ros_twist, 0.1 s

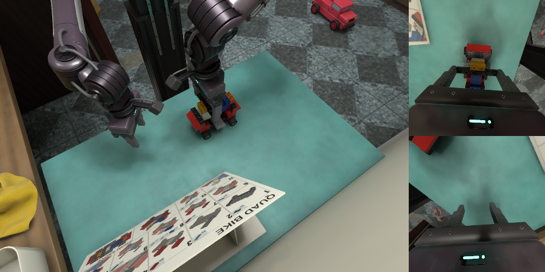R 285 -261 97, 0 1 -100, 78 -62 -1, 59. L 322 -56 121, 1 0 -100, -100 5 -1, 95. Base. Camera 651 -261 644, -41 24 -88, 54 84 -2

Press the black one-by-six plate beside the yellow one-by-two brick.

right_twist: {linear: {x: 0.000, y: 0.000, z: 0.000}, angular: {x: 0.00, y: 0.00, z: 0.00}}
right_gripper: {position: 0.060}
left_twist: {linear: {x: -0.001, y: -0.001, z: -0.028}, angular: {x: 0.00, y: 0.00, z: 0.00}}
left_gripper: {position: 0.084}
cmd_vel: {linear: {x: 0.000, y: 0.000}, angular: {z: 0.00}}
